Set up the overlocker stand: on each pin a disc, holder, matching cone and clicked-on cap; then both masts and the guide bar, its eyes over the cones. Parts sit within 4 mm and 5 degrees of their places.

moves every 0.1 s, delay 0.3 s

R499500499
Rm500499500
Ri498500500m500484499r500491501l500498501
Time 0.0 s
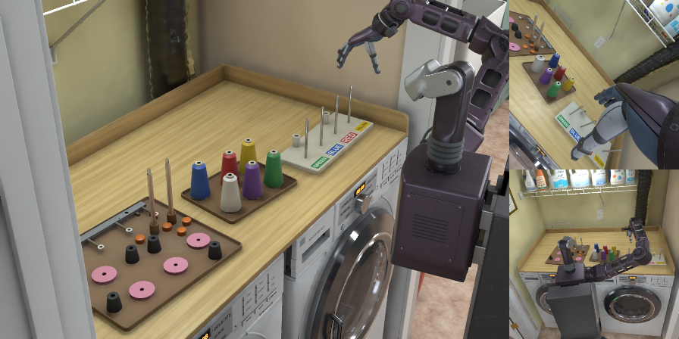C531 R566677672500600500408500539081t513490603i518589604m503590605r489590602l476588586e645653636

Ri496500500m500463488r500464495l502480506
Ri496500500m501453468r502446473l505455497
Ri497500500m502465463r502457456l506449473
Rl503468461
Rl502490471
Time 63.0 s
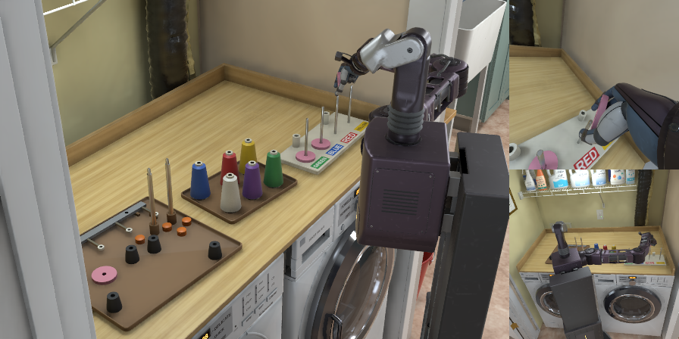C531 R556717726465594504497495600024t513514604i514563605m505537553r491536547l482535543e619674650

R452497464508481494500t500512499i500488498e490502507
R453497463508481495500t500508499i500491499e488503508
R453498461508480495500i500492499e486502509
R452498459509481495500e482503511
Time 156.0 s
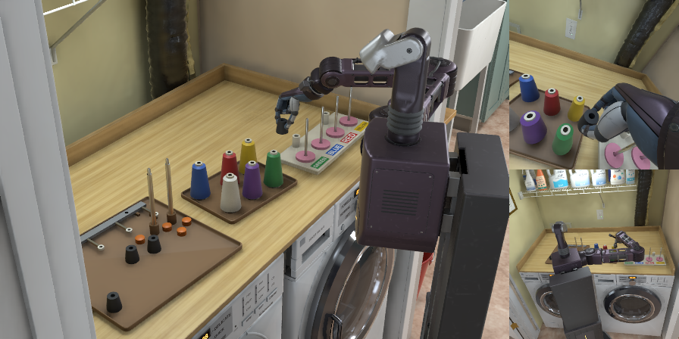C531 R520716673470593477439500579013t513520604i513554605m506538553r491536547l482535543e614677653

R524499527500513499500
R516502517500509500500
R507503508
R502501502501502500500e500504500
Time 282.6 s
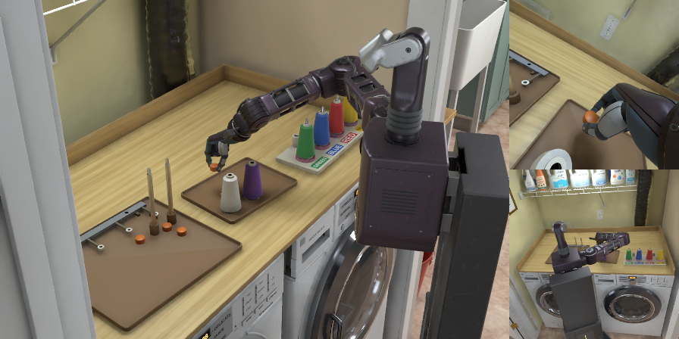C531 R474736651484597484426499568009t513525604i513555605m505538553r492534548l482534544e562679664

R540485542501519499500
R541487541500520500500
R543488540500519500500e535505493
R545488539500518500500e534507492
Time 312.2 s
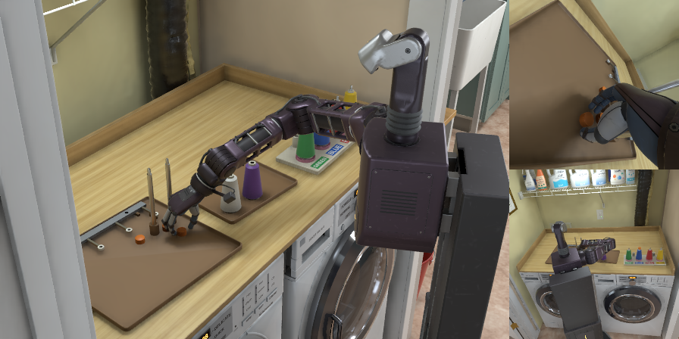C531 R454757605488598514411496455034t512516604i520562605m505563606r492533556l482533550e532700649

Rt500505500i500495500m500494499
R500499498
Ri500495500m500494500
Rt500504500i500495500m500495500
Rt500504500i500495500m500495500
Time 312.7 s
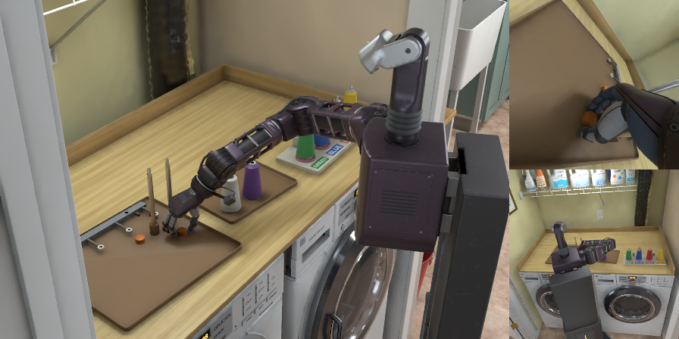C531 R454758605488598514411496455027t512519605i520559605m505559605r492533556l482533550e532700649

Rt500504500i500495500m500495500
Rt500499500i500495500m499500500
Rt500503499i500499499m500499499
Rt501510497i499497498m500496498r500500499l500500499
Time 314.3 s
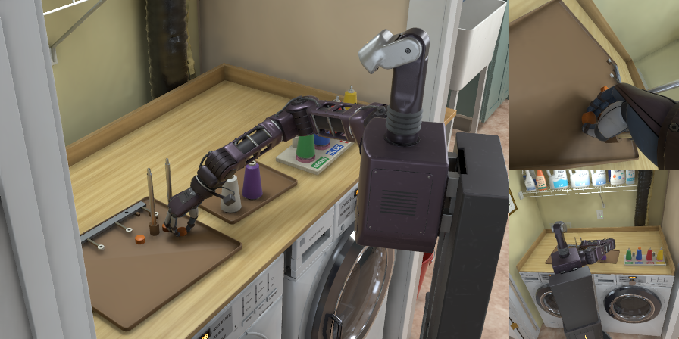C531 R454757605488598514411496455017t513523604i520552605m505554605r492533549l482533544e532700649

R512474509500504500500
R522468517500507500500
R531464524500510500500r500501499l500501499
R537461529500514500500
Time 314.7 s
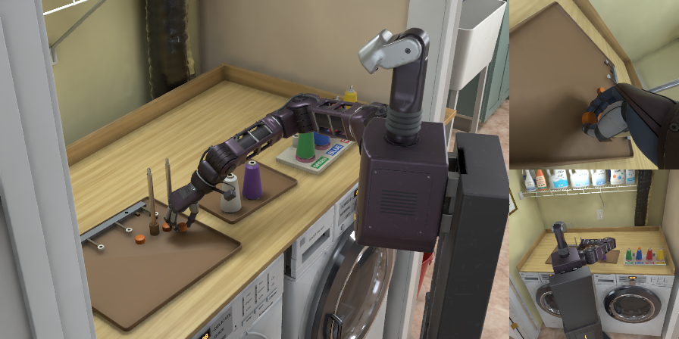C531 R456752606489598514410496457017t513524604i520553605m505554605r492534548l482534544e534697651

R540461531500516499500t501513496i499494498m499493497
R540461532500518499500t501514496m499492497r499501499
R539460532500519499500
R539461533500519500500
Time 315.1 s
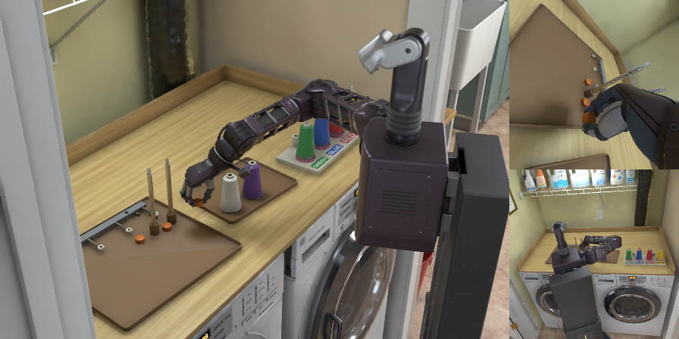C531 R468738617491598515404495472017t513524604i520553605m505554605r492535547l482535543e546690659

R539462534500519500500r500501500
R539465536500519499500
R538467539501519499500
R538471543501518499500
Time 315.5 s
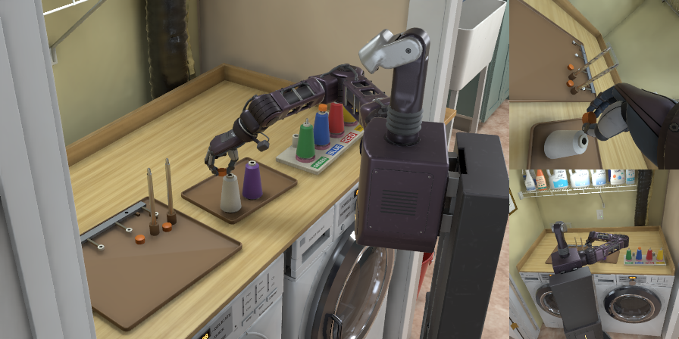C531 R483724629495598517400495496016t513524604i520553605m504553605r491536547l482535543e562683664

R537475546500516500500
R536480548500515500500
R534484551500515499500
R532489553500517499500e538496492
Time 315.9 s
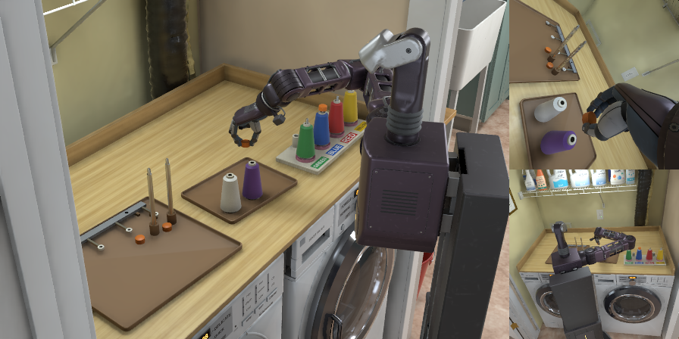C531 R497712645499598518402496519016t513524604i520553605m504553605r492536547l482535543e580677664

R530493554500519499500e531500492
R528498555501521500500
R526501557501522500500
R525505557501522500500
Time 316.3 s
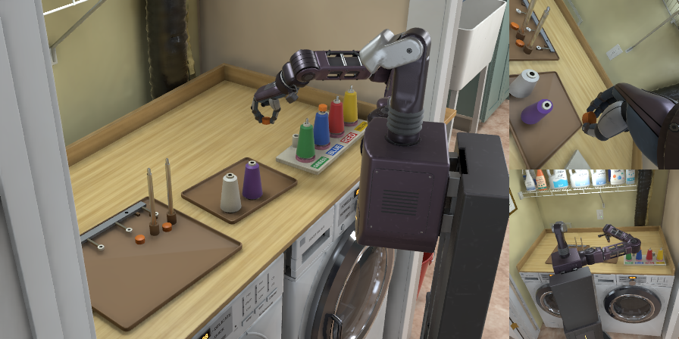C531 R510708665503599517408496539016t513524604i520553605m504553605r492536547l482535543e595675662

R525506557500521500500t500514496
R527508557500520500500
R529508555501519499500
R532508553501517499500
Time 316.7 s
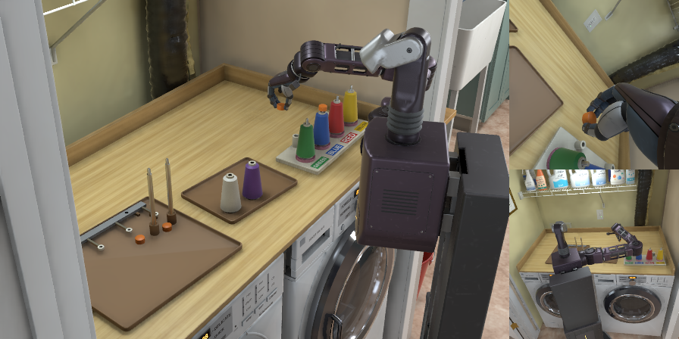C531 R520709687508599515423496563016t513524604i520553605m504553605r492536547l482535543e601674659

R534507552501515500500e505501498
R537506551501515500500e505504498
R539506549501516500500
R541507547501519500500
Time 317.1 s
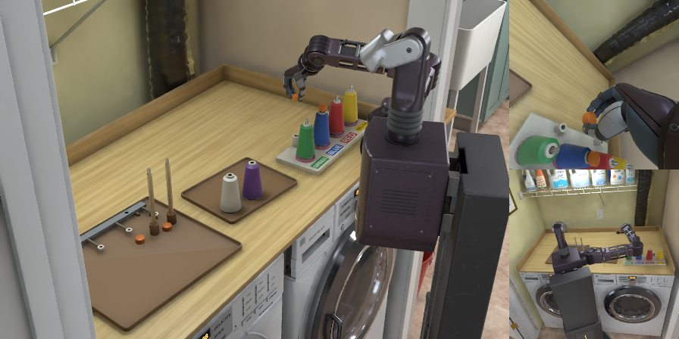C531 R531712708511598513439497579016t512524604i520553605m504553605r492536547l482535543e604674658

R543507545501520500500
R545506543501521500500
R546506542500521499500
R546506541500521499500
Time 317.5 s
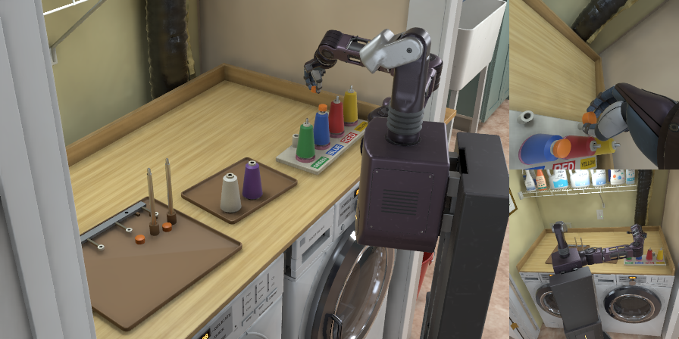C531 R547715726514599510459496591016t512524604i520553605m504553605r492536547l482535543e604674658

R544506539501519500500
R539505533501515500500
R530503525501510500500
R518502515501505499500
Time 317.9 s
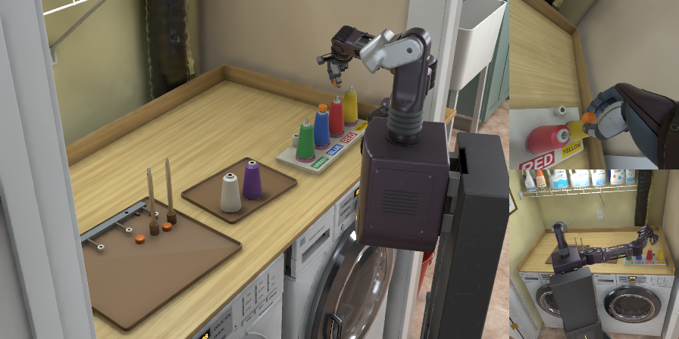C531 R565717742516599506484497599016t512524604i520553605m504553605r492536547l482535543e600675660

hold
hold
hold
R499499498
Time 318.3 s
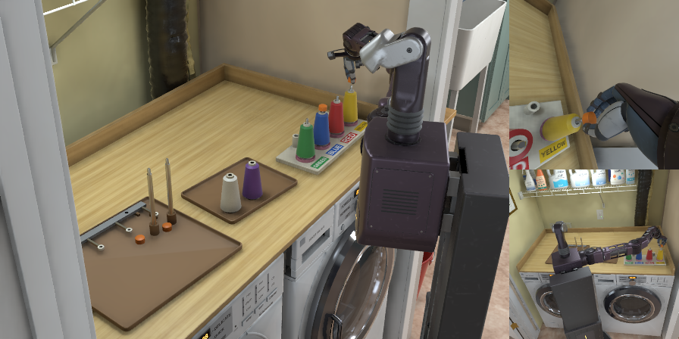C531 R574719750517598505493496600016t512524604i520553605m504553605r492536547l482535543e595676662

hold
R498499498
R497499498
hold
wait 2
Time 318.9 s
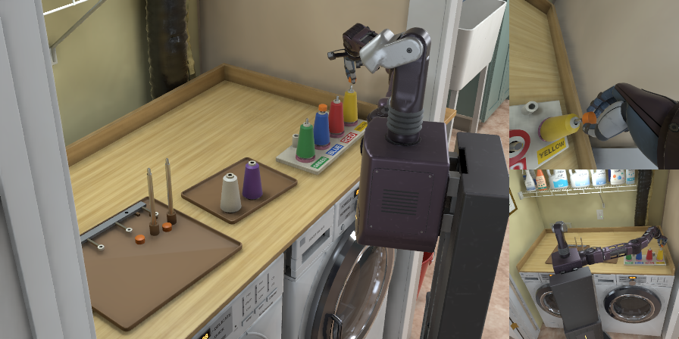C531 R573718750517598505493496600016t512524604i520553605m504553605r492536547l482535543e595676662

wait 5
R499502498502501497500
R498504498504500494500
R497506497505500493500
R497505497505500494500
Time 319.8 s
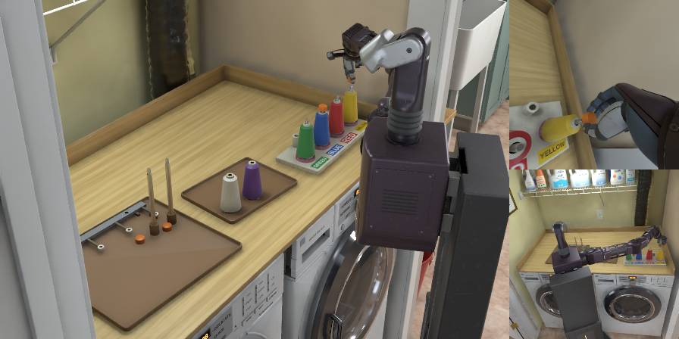C531 R573719750518598506493495600016t512524604i520553605m504553605r492536547l482535543e595676662

R498503498503500496500t500513496i499494499m500492496
hold
R499500498
R499500498
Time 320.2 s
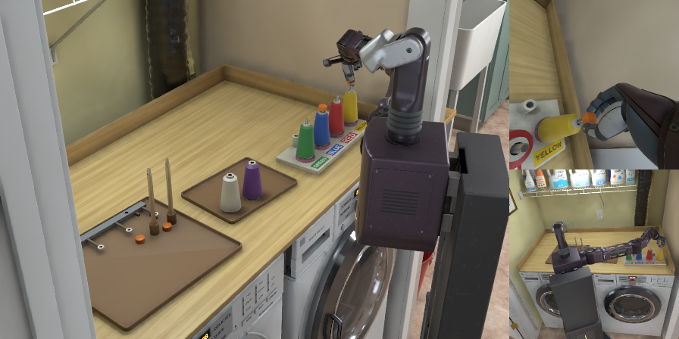C531 R573721749526596511493490599016t512524604i520553605m504553605r492536547l482535543e596675661

hold
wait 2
R500501497
R500504497
R500506498
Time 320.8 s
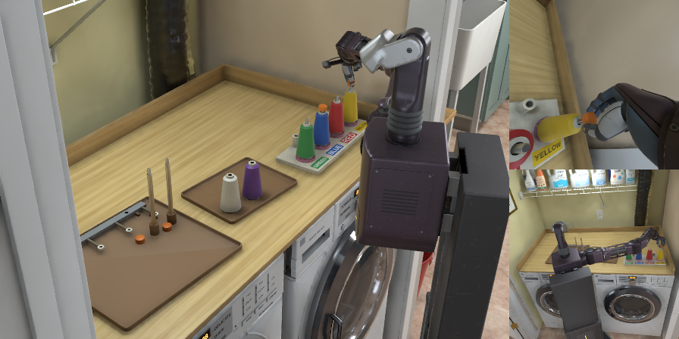C531 R573721749526596511493490599016t512524604i520552605m504553605r492536547l482535543e596675661

R499507499
R499506499
hold
R500504499
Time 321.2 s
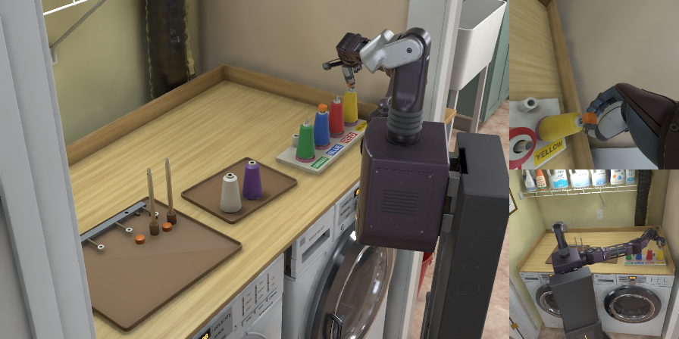C531 R573722749526596512493490599016t512524604i519552605m504553604r492536547l482535543e596675661

hold
hold
Rt501510498i500496499m500495499
Rt500504500i500499500m500498500
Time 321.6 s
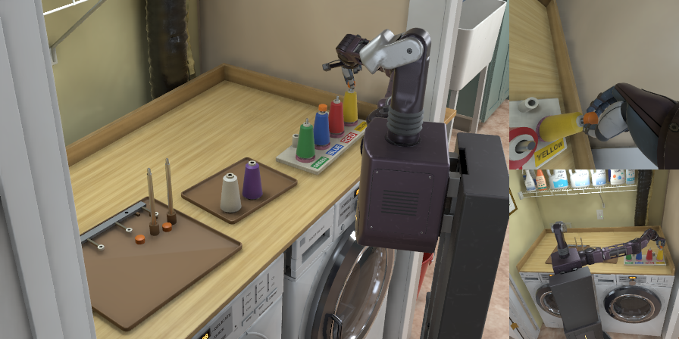C531 R573723749526596512493490599016t511524604i519552605m504553604r492536547l482535543e596675661

Rt500499500i500501500m500501500
Rt500497500i500503500m500503500
Rt500495500i500505500m500505500
Rt501495500i500508500m500507501r500499504l500499503
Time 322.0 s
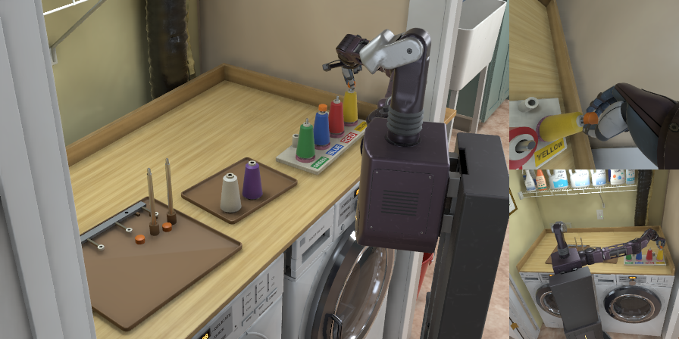C531 R573723749526596512493490599018t511522605i520553605m504553604r492536547l482535543e596676661

Rt501497500m501505501r500499503
Rt501499500r500498505l500498505
Ri500501500r500500503l500500503
R499498499499500502500r500501503
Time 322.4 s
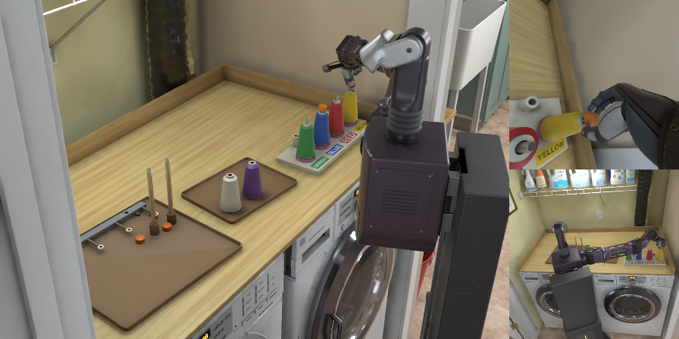C531 R573724749526596511493490599029t511518605i520559605m504559605r492536549l482534544e596676661

R500496499498500505500r500500502l501500501
R501494499496500510500l500500501
R502492499495499513500l500500501
R502492500494499514500r500500501l500500501
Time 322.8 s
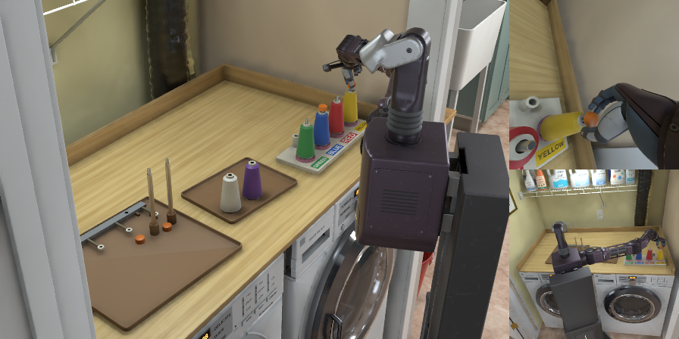C531 R573723749524597510493491599031t512517605i520561605m505561605r492535553l482534548e596676661

R502493500494499513500r500500501
R501494500495500510500
R500495499497500508500r500499501
hold
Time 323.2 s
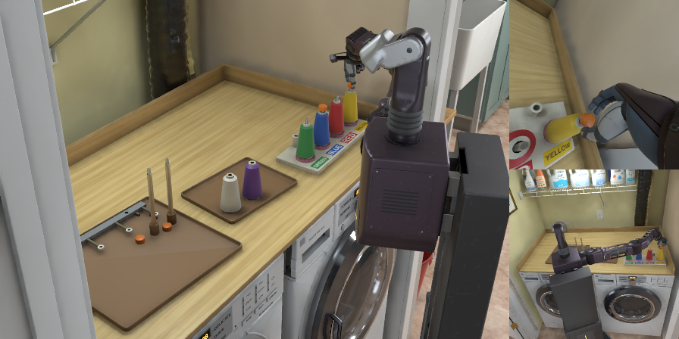C531 R573721749507600503493498600031t512517605i520561605m505561605r492535555l482533549e596676661

R500498498
hold
hold
hold
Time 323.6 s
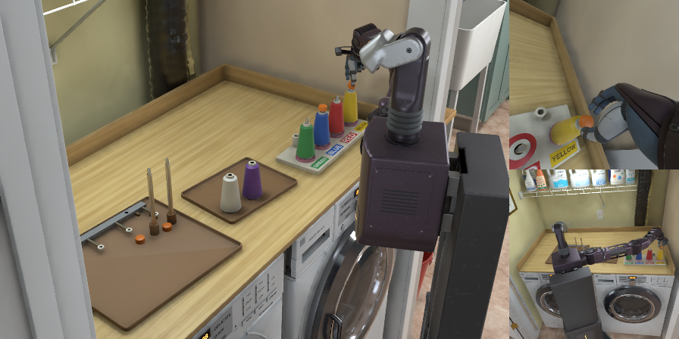C531 R573720750500600500493500600031t512517605i520561605m505561605r492534555l482533549e596676661

Rt501512500i500488500m500489500l501499501
hold
Rm500491500
Rt501511497i499494498m500495498r500500499l500500499
Rt500503500i500497500m500497500r500501500l500501500
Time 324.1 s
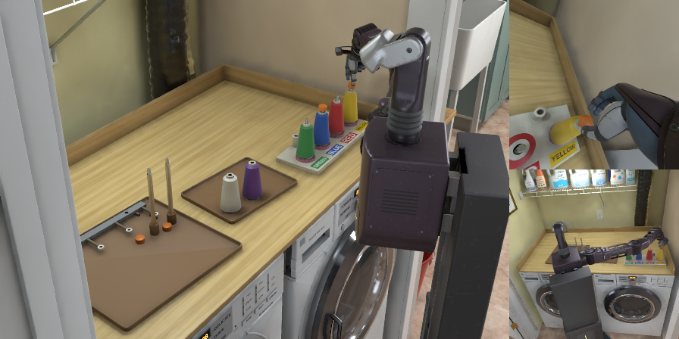C531 R573720750500600500493500600020t513523605i520555606m505556605r492534556l482533550e596676661

Rt501511496i499494498m500494498r500500499l500500499
Rt499498501i500500501m500501501r500500501l500500501
Rt500502499i500499499m500499499r500500499l500500499
R499501498
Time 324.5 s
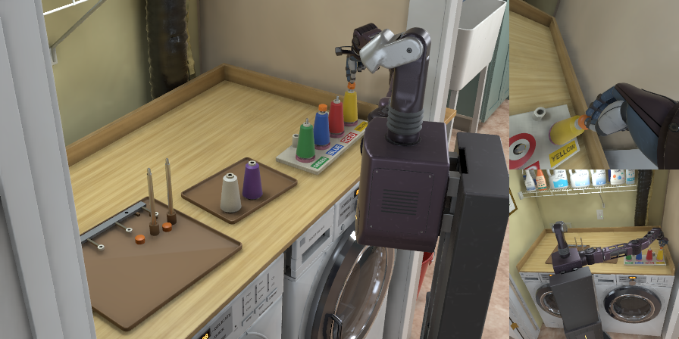C531 R573720750500600500493500600001t513534603i519547605m505548605r492534555l482533550e596676661

R500505498t499497502i501501501m500500501r499500500l500500501
R500508498r500500501l500500501
R499511498t500501500i499500500m500499500
R499514499t501504498i499498499r500500498l500500498
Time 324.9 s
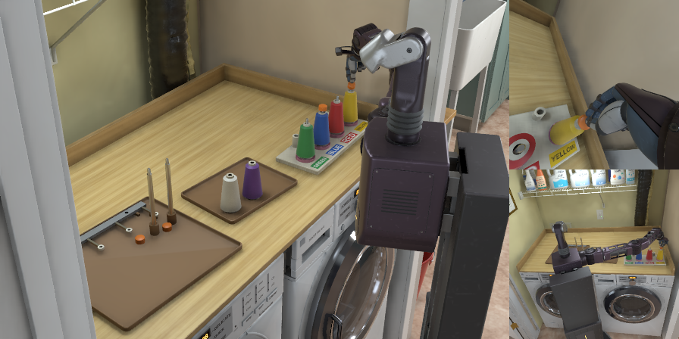C531 R573720750500600500493500600000t513535603i520546604m505547604r492534555l482533549e596676661

R499516499
R499518500
Rr500500498l501500498
R498515501l501501498
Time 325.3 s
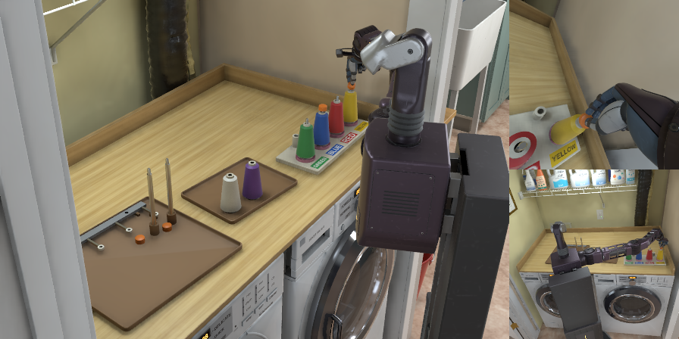C531 R574721749499600502493498600004t513533604i520549605m505550605r492534554l482533549e595676662

R498510502r500501498
R498504502r500501499
R498498502l500500501
R498495501r500500501
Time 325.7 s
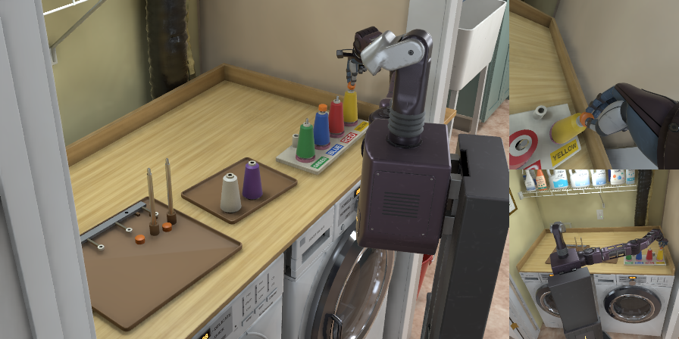C531 R574721749499600501493499600006t513533603i521551606m505553606r492534552l482534546e595677662

Rm500496498
R499497497500500500500t501506498
hold
Rr500500499
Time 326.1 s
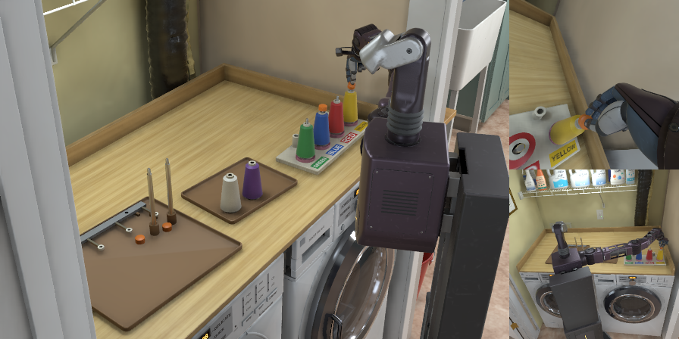C531 R573720750500600500493500600000t513534603i520547605m505547604r492534552l482534547e595676662

R499499498t500503499i500498499m500498499l500500499
Rt500504499i500497499r500500498l500500498
Rt500502499i500499499m500499499l500500499
Rt500494501i500505500m500505500r500500501l501500501
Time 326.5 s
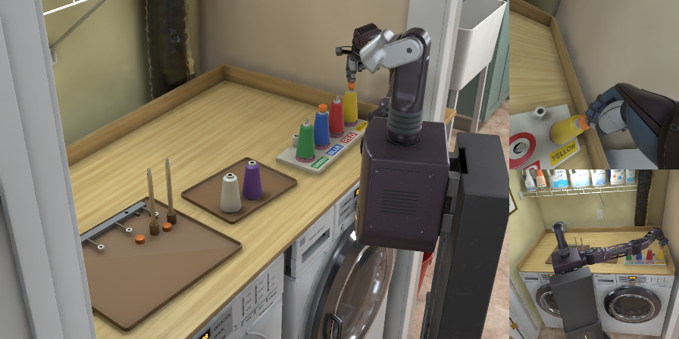C531 R573720750500600500493500600000t513537602i520546605m505547604r492534552l482534547e596676661

Rt499485502i501511501m500510501r500501503l501499503
Rt499483502i500513501m500512501r500500503
Rm500508501l500499502
Rr500500502
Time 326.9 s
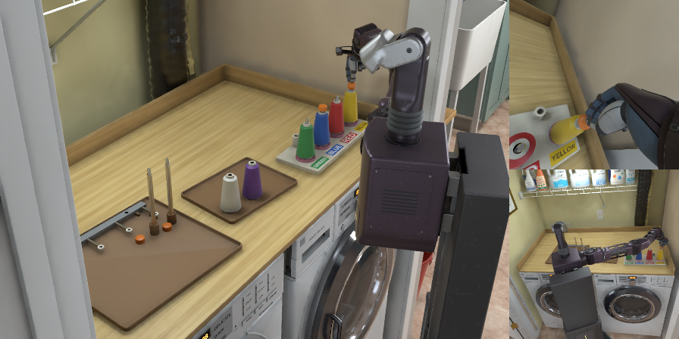C531 R573720750500600500493500600007t513532603i520551605m505551604r492534552l482533547e595676661

Rr500500501l500500501
Rr500500501
R499502498
R499506498
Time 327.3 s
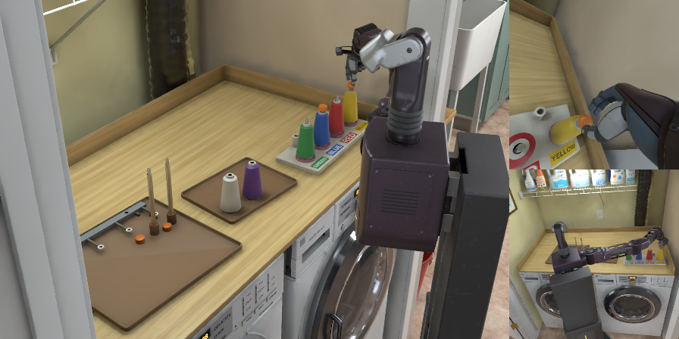C531 R573720750500600500493500600027t512520604i520560605m505559605r492534555l482533550e595676661

R499510498
R499511498
R499508498
R499504498
hold
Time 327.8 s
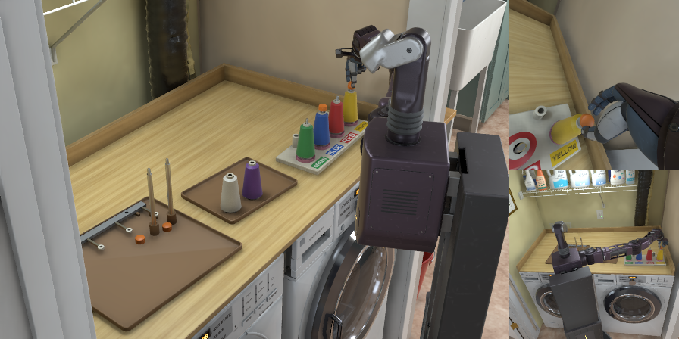C531 R573723750500600500493500600028t512519604i520560605m505559605r492534555l482533550e595677662

Rt501501500
hold
hold
hold
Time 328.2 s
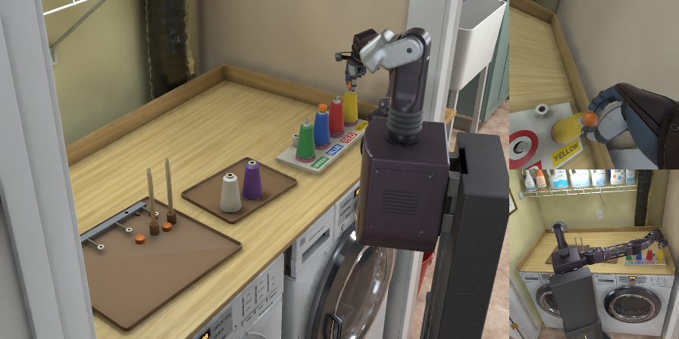C531 R573724750500600500493500600028t512518604i520560605m505559605r492534555l482533550e595677662

hold
hold
Rt500505500i500495500m500495500
hold
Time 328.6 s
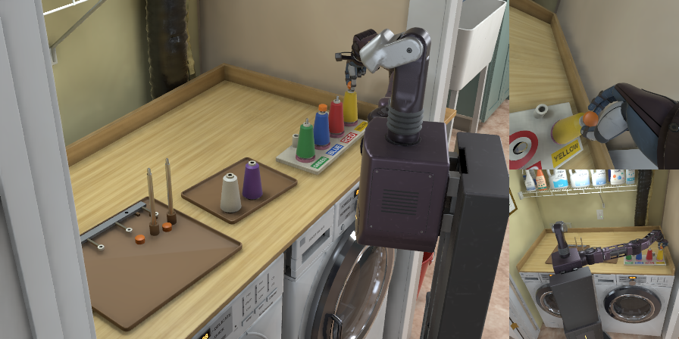C531 R573724750500600500493500600028t513519604i520560605m505559605r492534555l482533550e595677662

Ri500495500m500495500
Rt500504500i500495500m500495500
Rt500499500i500495500m500499500
Rt500503499i500499499m500499499
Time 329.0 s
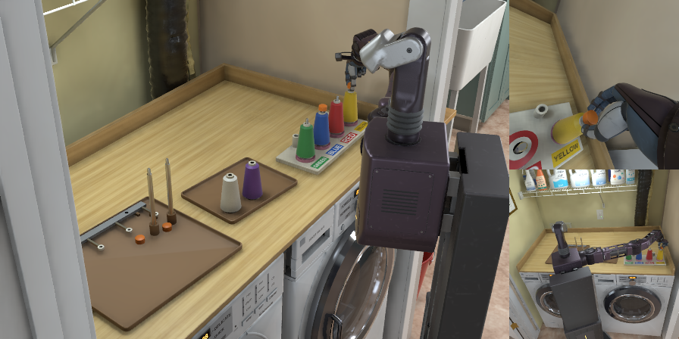C531 R573724750500600500493500600020t513523604i520556605m505555605r492534555l482533550e595677662

R499499498r500500499l500500499
R499496497r500500498l500500498
R499495497
hold
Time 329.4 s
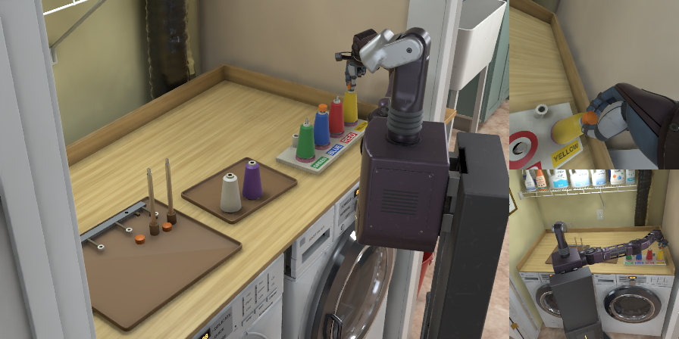C531 R573724750500600500493500600019t513522604i520554605m505554605r492534555l482533550e595677662

R499498498t500502500r500500499
hold
hold
hold
